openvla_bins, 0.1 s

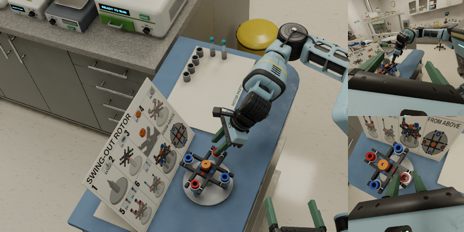R 139 94 1467, -47 58 66, -16 -79 59, 34. L 289 219 1129, -9 -76 64, 96 10 26, 110. Base. Camera 2296, -11 -58 -81

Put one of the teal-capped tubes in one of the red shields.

129 112 135 127 134 135 75 128 128 128 128 128 128 255 128 128 128
